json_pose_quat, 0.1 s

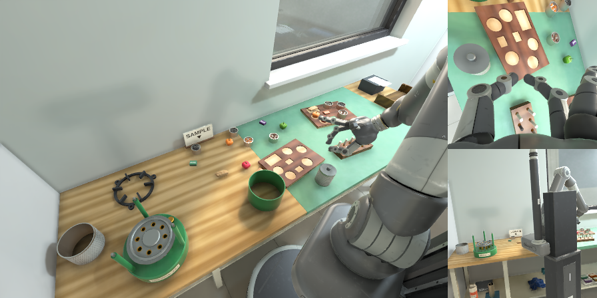R 271 -412 130, 58 20 -79, 69 -63 35, 10, tips 0 -20 175, 30 122 159, 0 13 176, -30 124 158. Camera 184 353 767, 48 -50 -72, -74 -67 -4
{"arm": {"position": [0.271, -0.412, 0.130], "rotation": [0.046, 0.845, 0.427, 0.320], "gripper": 0.010, "thumb": [0.000, -0.020, 0.175], "index": [0.030, 0.122, 0.159], "middle": [0.000, 0.013, 0.176], "ring": [-0.030, 0.124, 0.158]}}

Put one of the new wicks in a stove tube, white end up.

{"arm": {"position": [0.258, -0.421, 0.127], "rotation": [0.030, 0.812, 0.526, 0.252], "gripper": 0.018, "thumb": [0.000, -0.022, 0.176], "index": [0.030, 0.125, 0.157], "middle": [0.000, 0.019, 0.179], "ring": [-0.030, 0.125, 0.157]}}
